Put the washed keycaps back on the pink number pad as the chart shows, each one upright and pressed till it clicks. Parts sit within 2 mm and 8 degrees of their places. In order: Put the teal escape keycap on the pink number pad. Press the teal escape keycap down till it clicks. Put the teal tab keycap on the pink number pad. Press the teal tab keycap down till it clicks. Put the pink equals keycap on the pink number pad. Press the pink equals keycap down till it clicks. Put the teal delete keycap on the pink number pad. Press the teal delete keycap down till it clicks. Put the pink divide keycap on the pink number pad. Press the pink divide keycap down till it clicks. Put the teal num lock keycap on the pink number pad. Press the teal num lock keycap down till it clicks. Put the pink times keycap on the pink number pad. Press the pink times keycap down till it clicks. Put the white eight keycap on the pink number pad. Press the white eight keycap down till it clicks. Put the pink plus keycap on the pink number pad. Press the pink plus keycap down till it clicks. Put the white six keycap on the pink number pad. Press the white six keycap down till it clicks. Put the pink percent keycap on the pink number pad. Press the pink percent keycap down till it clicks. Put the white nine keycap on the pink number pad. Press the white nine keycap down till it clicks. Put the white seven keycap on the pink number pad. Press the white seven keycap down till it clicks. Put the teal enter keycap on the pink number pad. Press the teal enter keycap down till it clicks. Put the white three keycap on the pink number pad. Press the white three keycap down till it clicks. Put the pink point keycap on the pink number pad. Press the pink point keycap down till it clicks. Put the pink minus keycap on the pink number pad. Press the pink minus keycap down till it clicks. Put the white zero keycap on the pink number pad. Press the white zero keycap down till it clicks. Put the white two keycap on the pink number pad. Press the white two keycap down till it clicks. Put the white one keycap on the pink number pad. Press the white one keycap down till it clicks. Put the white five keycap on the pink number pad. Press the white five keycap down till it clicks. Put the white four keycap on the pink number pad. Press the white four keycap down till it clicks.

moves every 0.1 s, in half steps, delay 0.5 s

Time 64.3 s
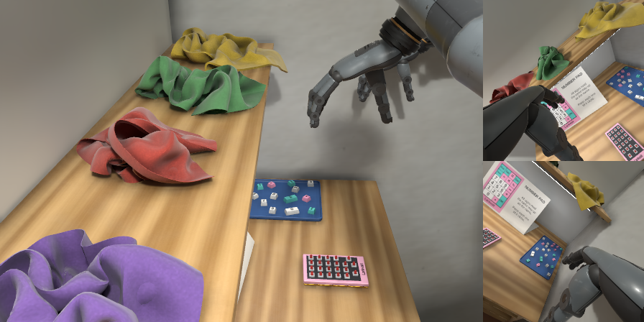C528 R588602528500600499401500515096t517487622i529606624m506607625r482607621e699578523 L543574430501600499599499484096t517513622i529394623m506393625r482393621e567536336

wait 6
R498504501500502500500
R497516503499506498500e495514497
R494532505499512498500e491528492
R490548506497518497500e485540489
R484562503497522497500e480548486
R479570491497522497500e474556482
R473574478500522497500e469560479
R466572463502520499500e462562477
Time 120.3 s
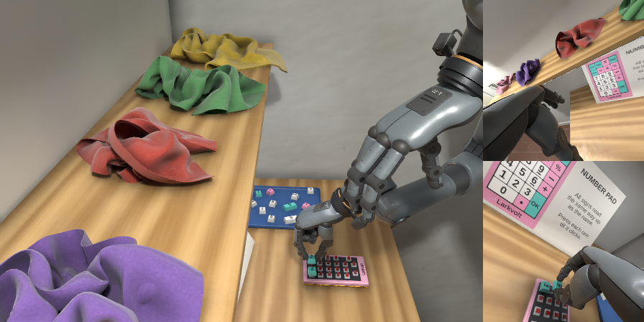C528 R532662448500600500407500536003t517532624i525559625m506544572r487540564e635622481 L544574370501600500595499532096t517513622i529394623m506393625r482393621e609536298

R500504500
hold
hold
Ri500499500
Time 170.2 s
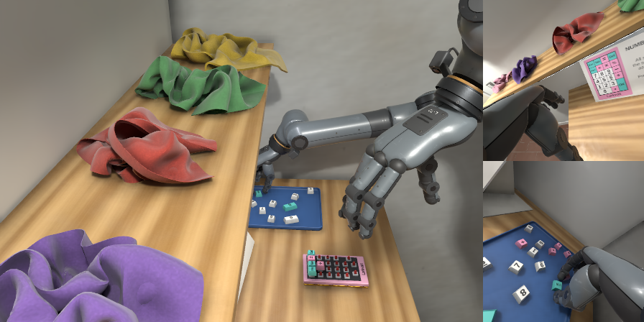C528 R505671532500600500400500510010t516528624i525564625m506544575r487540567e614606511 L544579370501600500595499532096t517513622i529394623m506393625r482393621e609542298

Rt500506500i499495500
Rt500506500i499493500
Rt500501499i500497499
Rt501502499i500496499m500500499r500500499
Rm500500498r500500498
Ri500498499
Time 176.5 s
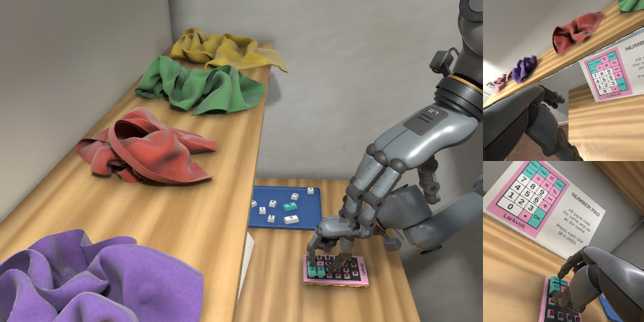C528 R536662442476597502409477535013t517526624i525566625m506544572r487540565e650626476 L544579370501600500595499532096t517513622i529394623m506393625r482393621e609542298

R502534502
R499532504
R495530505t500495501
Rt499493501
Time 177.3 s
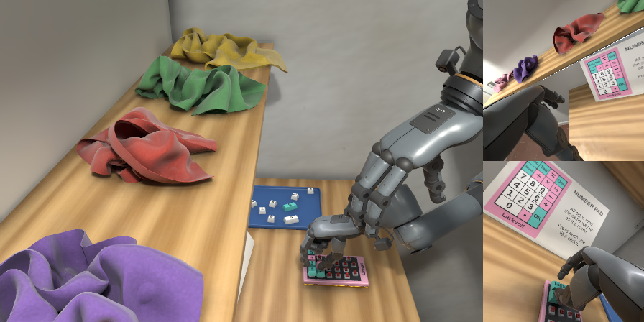C528 R534665442477597502409478535006t517532622i525565625m506544575r487540566e646627475 L545579369500600500595500532096t517513622i529394623m506393625r482393621e609542298

R494476520500504498500
R492484539499510496500t499500500
R488488564498518492500t500504499
R475492592497524488500e473502508
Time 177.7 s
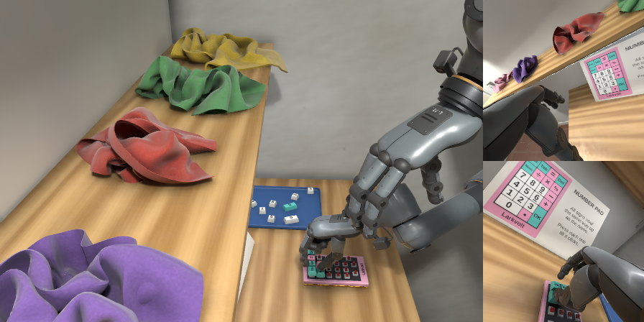C528 R534664443478598502409479535010t517528623i525565625m506544575r487540566e646628476 L544579369501600500595499532096t517513622i529394623m506393625r482393621e609542298

R466494614497528484500t501503499e458504513
R460498626496530482500e446504514
R457498628496532482500e436502514
R454498627495532487500e430498516
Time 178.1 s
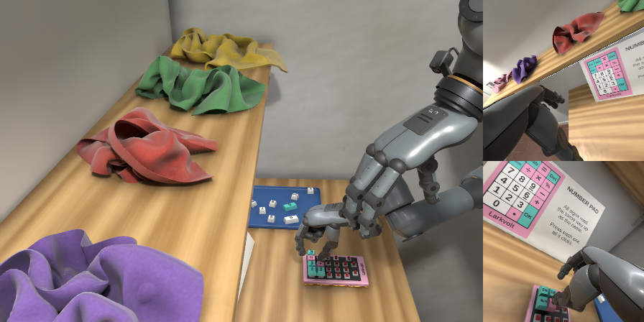C528 R532660451482598503411482542013t516525625i525565625m506544575r487540566e644628476 L544579369501600500595499532096t517513622i529394623m506393625r482393621e609542298

R452500627495532489500e430496517
R450504626498532492500e429492520
R448506624500532498500e431486519
R447508622500532500500e429480520
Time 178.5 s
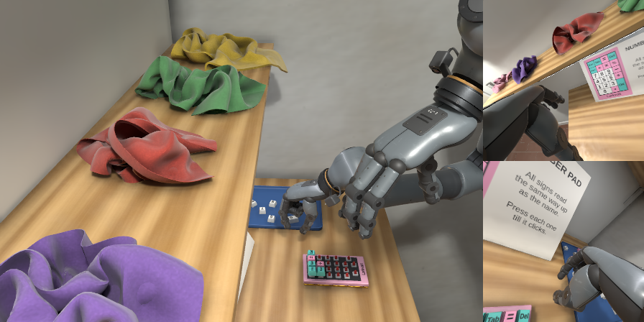C528 R524660477494600502421494561010t517528624i525565625m506544575r487540566e633629479 L544579370501600500595499532096t517513622i529394623m506393625r482393621e609542298

R447510620502532502500e425474521
R448514610502530502500
R455518594502526502500
R466518569502520502500
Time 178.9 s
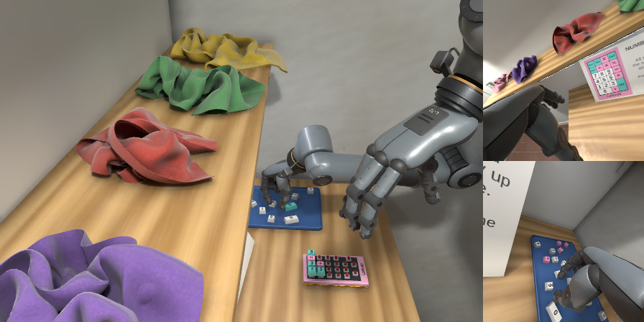C528 R513660504500600499438501578010t517528624i525565625m506544575r487540566e618627483 L544579370501600500595499532096t517513622i529394623m506393625r482393621e609542298

R481514543504512501500
R491508523504506501500
hold
hold
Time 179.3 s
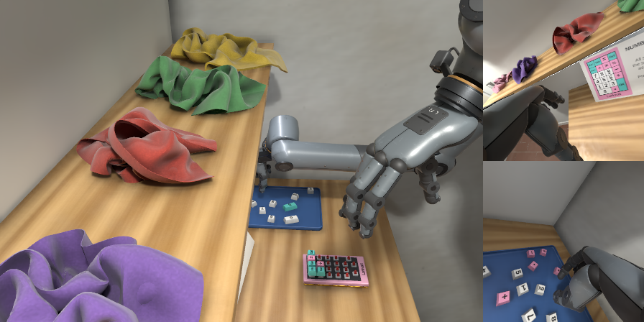C528 R501664530500600498458502591010t517528624i525565625m506544575r487540566e601621486 L544579370501600500595499532096t517513622i529394623m506393625r482393621e609542298

hold
hold
R494512501
R491522504
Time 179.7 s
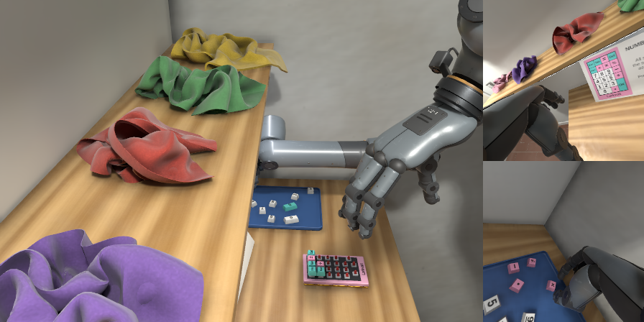C528 R499666534500600500462500592010t517528624i525565625m506544575r487540566e596618487 L544579370501600500595499532096t517513622i529394623m506393625r482393621e609542298

R492526502
R498524500
R500516500
hold
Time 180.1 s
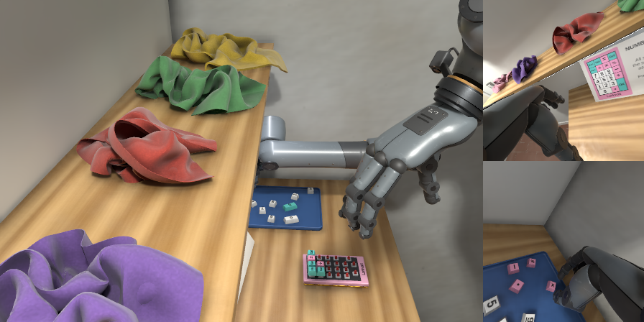C528 R499667534500600500462500592010t517528624i525565625m506544575r487540566e596618487 L544579370501600500595499532096t517513622i529394623m506393625r482393621e609542298

hold
hold
Rt500505500i500495500
hold
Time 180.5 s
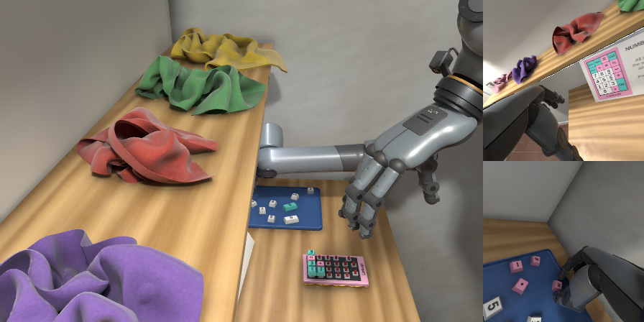C528 R498671535500600500462500592010t517528624i525565625m506544575r487540566e594617486 L544579370501600500595499532096t517513622i529394623m506393625r482393621e609542298

Rt500505500i500495500
Rt500505500i500495500
Rt500501500i500498500
Rt500501499i500498499m500500499r500500499
Rm500500498
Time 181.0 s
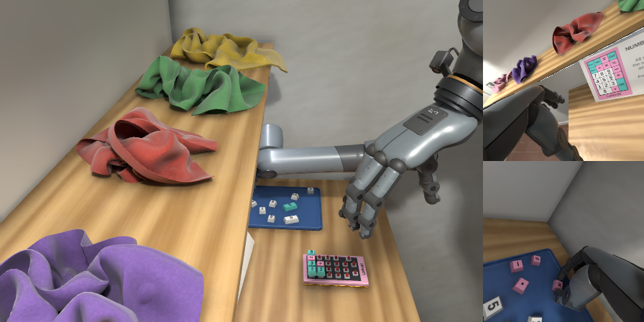C528 R498671535500600500462500592004t517532624i525561625m506544575r487540566e594617486 L544579370501600500595499532096t517513622i529394623m506393625r482393621e609542298

Rr500500498
hold
hold
R500494500
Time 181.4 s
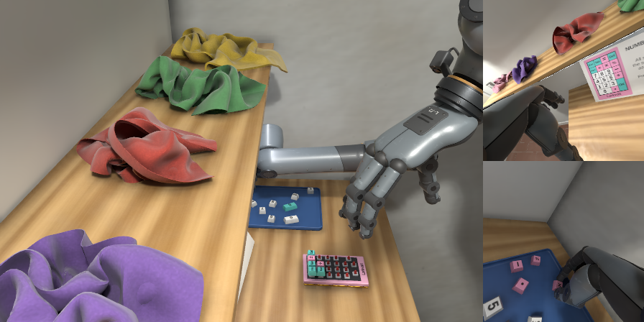C528 R498671535500600500462500592003t517532624i525560625m506544574r487540566e594617486 L544579370501600500595499532096t517513622i529394623m506393625r482393621e609542298

R500482500
R500474500
R502476500
R502484500
hold
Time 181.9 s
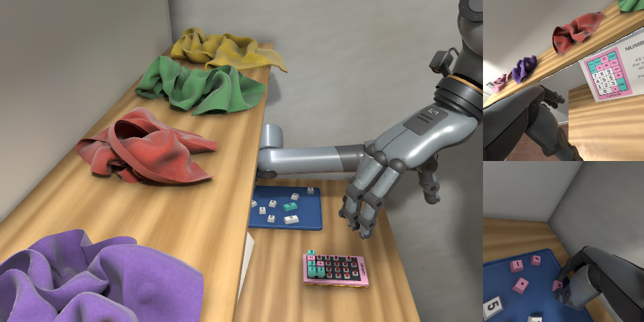C528 R498671535500600500462500592003t517532623i525560625m506544573r487540564e594617486 L544579370501600500595499532096t517513622i529394623m506393625r482393621e609542298

hold
hold
R500494500 L500496500
R500482500e501482504 L500482500e500482500
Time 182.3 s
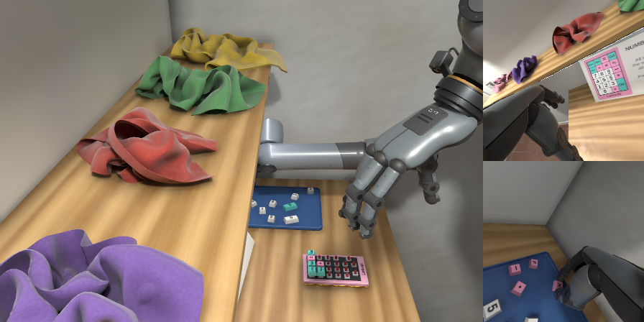C528 R498667535500600500462500592003t517532623i525560625m506544573r487540564e595617486 L544579370501600500595499532096t517513622i529394623m506393625r482393621e609542298

R500466500e501464504 L502464500e500464500
R500452500e500456502 L502452500e500454500
R502448500e500458500 L502450500e500456500
R500452500e500458500 L500454500e500456500
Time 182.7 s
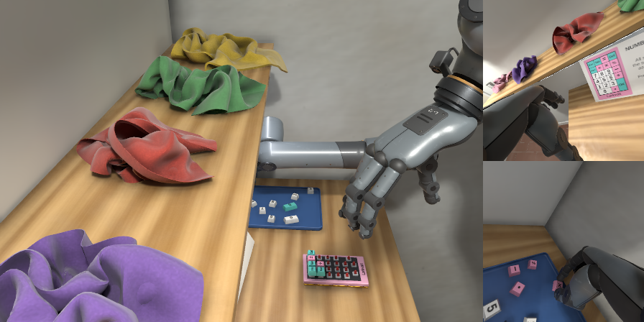C528 R498666535500600500462500592003t517532623i525560625m506544573r487540564e595617486 L544579370501600500595499532096t517513622i529394623m506393625r482393621e609541298

R500462500e500458500 L500462500e500460500
R500478500e500464498 L500476500e500468498
R500492500
hold
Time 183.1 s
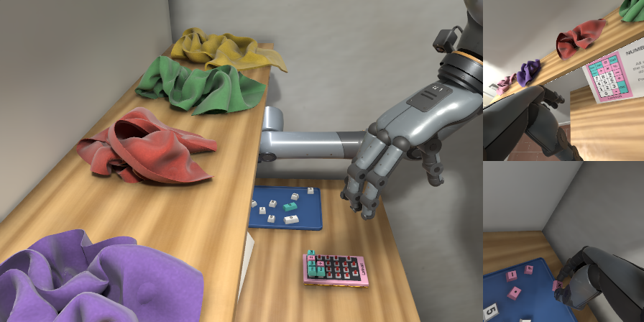C528 R498657535500600500462500592003t517532623i525560625m506544573r487540564e595609487 L544570369501600500595499532096t517513622i529394623m506393625r482393621e609533298

hold
hold
hold
R506498490500498500500
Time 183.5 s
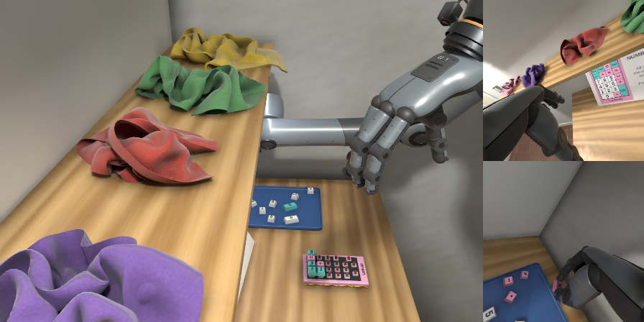C528 R498651535500600500462500592003t517532623i525560625m506544573r487540564e595602487 L544564370501600500595499532096t517513622i529394623m506393625r482393621e609526298

R513498475500494500500
R524500452500486500500
R535500429500476500500
R545502408500460500500
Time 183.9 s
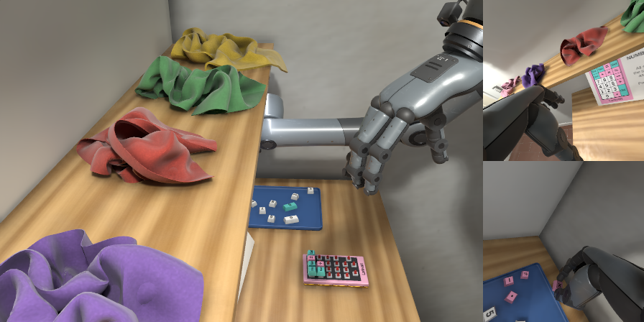C528 R498651535500600500462500592003t517532623i525560625m506544573r487540564e595602487 L544564370501600500595499532096t517513622i529394623m506393625r482393621e609526298

R549502397498442500500
R550502401498432498500e594510518
R544502412500426498500e585496532
R536506422500424500500e570486540
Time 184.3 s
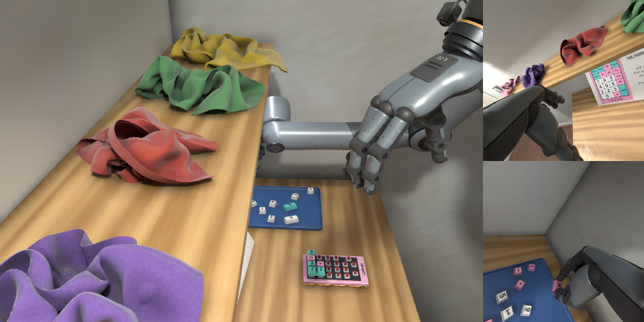C528 R503651525500600500452499588003t517532623i525560625m506544573r487540564e604607485 L544564370501600500595499532096t517513622i529394623m506393625r482393621e609526298

R532506430498424500500
R531504436498424498500
R528504441498424498500 L500500500
R525504445498424500500
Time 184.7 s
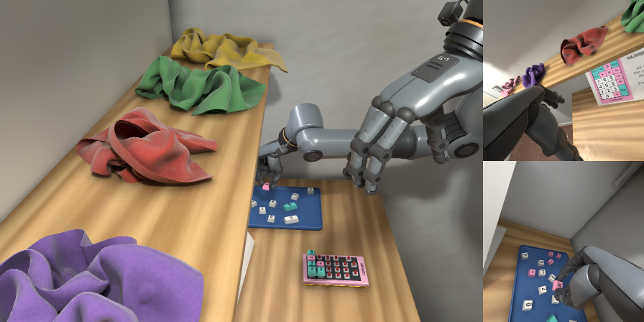C528 R513652504500600501417500556003t517532623i525560625m506544573r487540564e623610488 L544564369501600500595499532096t517513622i529394623m506393625r482393621e609526298

R523504448498424500500
R524504450500424498500
R523506454500424498500
R521506454501424496500
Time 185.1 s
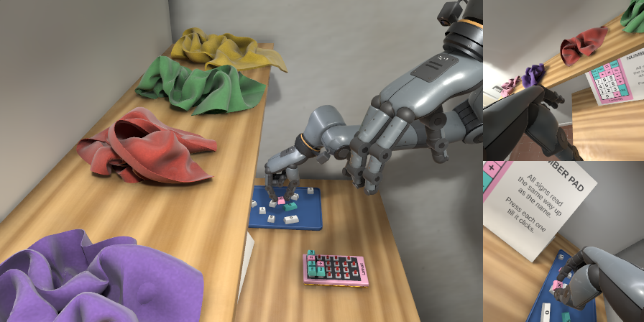C528 R520653490500600501400500504003t517532623i525560625m506544573r487540564e633604499 L544564370501600500595499532096t517513622i529394623m506393625r482393621e609527298

R517504455503426495500
R517504457505426497500e443468519
R518504459507424496500e442478507
R516504462507424496500e441486501
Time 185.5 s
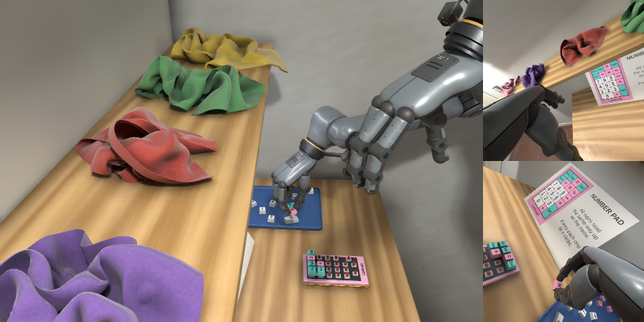C528 R525654479500600501413501450003t517532623i525560625m506544573r487540564e631592512 L544564370501600500595499532096t517513622i529394623m506393625r482393621e609527298

R517504464506424499500
R517506464506424501500
R515506466508426500500
R515508468509426502500
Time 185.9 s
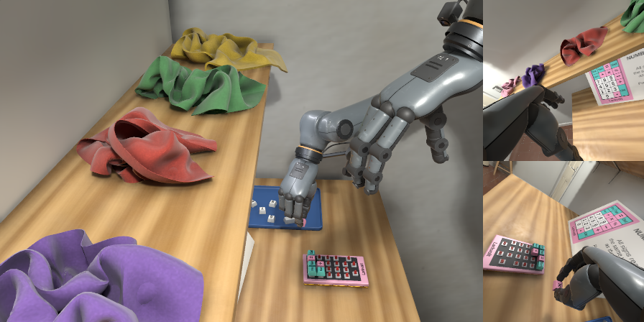C528 R530655469501600506453506412003t517532623i525560625m506544573r487540564e619585517 L544564370501600500595499532096t517513622i529394623m506393625r482393621e609526298

R515508468507426503500
R515508468507426503500
R516510470505426505500
R514512472505426505500
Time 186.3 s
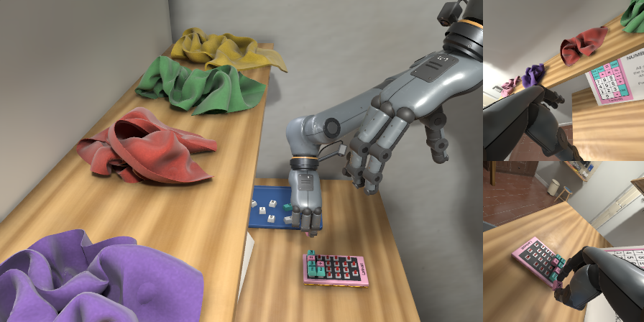C528 R533657461496599511507511401003t517532623i525560625m506544573r487540564e608583515 L544564370501600500595499532096t517513622i529394623m506393625r482393621e609527298

R513512475505428505500
R510510481503436505500
R509510486500448502500
R506508490500464500500
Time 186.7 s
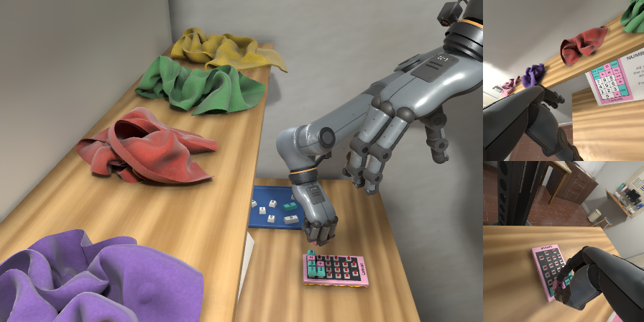C528 R536659455486598510558517420003t517532623i525560625m506544573r487540564e598584510 L544564370501600500595499532096t517513622i529394623m506393625r482393621e609527298

R503506495500478500500
R502502500500490500500
R500500500
hold
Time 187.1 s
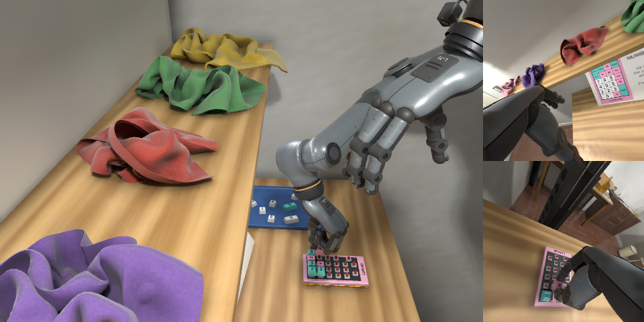C528 R539662450479598504588520456003t517532623i525560625m506544573r487540564e592584506 L544564370501600500595499532096t517513622i529394623m506393625r482393621e609527298

hold
R500508498500504500500
R498516498500508500500
R498518498
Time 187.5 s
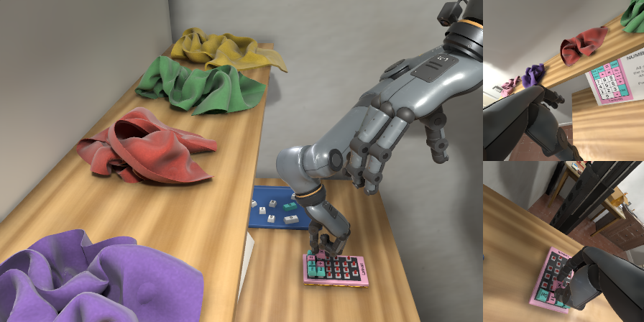C528 R539662450479598502592520466003t517532623i525560625m506544573r487540564e591585505 L544564370501600500595499532096t517513622i529394623m506393625r482393621e609527298

R500514500
R500508500
hold
hold
R500498500
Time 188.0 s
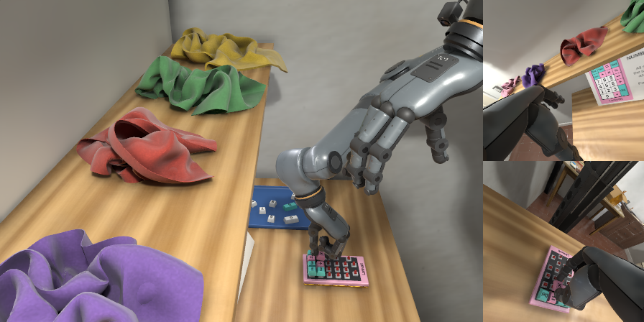C528 R539665449479598502590520462003t517532623i525560625m506544573r487540564e591586504 L544564370501600500595499532096t517513622i529394623m506393625r482393621e609527298

R500496502
R500500502
R500504500
R502504500
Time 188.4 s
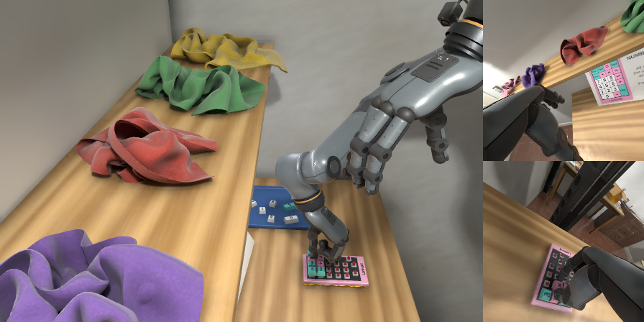C528 R539666449479598502590520462003t517532623i525560625m506544573r487540564e591586504 L544564370501600500595499532096t517513622i529394623m506393625r482393621e609527298

hold
hold
hold
Rt501501500i500499500
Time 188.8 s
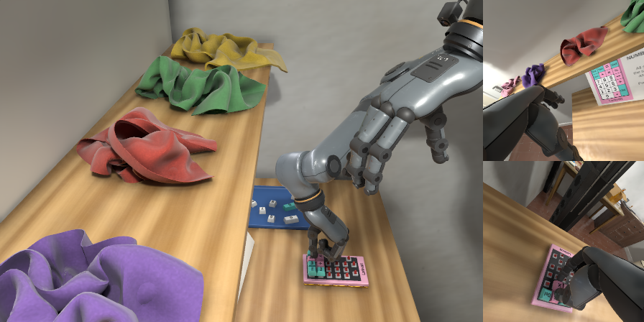C528 R539666450479598503590520462003t517532623i525560625m506544573r487540564e591586504 L544564370501600500595499532096t517513622i529394623m506393625r482393621e609527298

Rt500501500i500501500
Rt500499500
Rt500498500i500502500
Rt500497500i500503500
Rt500497500i500504500
hold
